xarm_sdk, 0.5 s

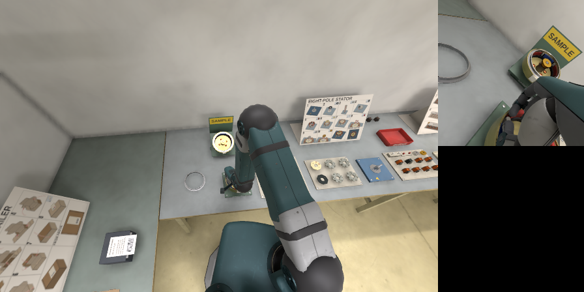R 413 242 862, -1 7 -100, 89 45 2, 4, tips 18 33 106, 18 59 107, 7 45 64. Base. Head 14 55. Camera 10 190 1758, 56 14 -82, 24 -97 0
arm.set_servo_cartesian([412.8, 241.7, 862.0, 178.7, -3.9, 117.0])
arm.set_gripper_position(33)
arm.move_thumb(17.8, 33.1, 105.6)
arm.move_index(18.4, 59.3, 107.2)
arm.move_middle(6.8, 44.5, 64.0)
base.move(0.0, 0.0, 0.0)
head.move(14.0, 55.0)

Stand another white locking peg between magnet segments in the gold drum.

arm.set_servo_cartesian([413.5, 242.7, 875.9, 178.7, -3.8, 117.0])
arm.set_gripper_position(43)
arm.move_thumb(17.8, 32.6, 105.8)
arm.move_index(18.1, 62.3, 107.8)
arm.move_middle(6.8, 44.0, 68.9)
